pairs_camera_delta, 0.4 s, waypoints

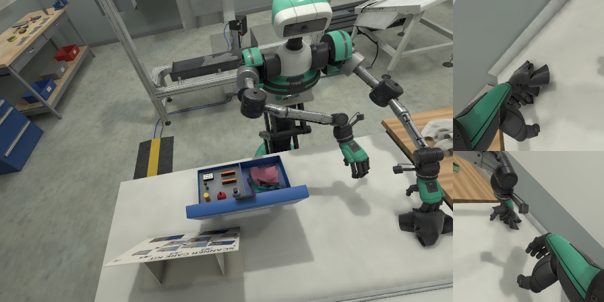R 524 71 854, 21 72 67, 41 55 -72, 50, tips 15 14 124, 21 79 125, 4 79 126, -13 80 121, -27 82 109. L 765 206 848, 23 52 82, -13 -82 55, 50, tips 15 -14 125, 21 -79 125, 4 -79 126, -13 -80 122, -27 -82 109. Base. Camera 1781, -14 -61 -78

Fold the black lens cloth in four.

R: position x=-1 y=-1 z=+0 rotation rx=+0.4 ry=+0.3 rz=+0.7 grip=+1 thumb thumb_x=+0 thumb_y=-1 thumb_z=+0 index index_x=+1 index_y=+1 index_z=+1 middle middle_x=+0 middle_y=+0 middle_z=+0 ring ring_x=+0 ring_y=+0 ring_z=+0 little little_x=+0 little_y=+1 little_z=+0 | L: position x=+1 y=+5 z=+4 rotation rx=-0.9 ry=+0.2 rz=+0.1 grip=-1 thumb thumb_x=+0 thumb_y=+0 thumb_z=+0 index index_x=+0 index_y=+0 index_z=+0 middle middle_x=+0 middle_y=+1 middle_z=+0 ring ring_x=+0 ring_y=+0 ring_z=+0 little little_x=+0 little_y=-1 little_z=+0 | base forward=+0 left=+0 turn_left=+0.0
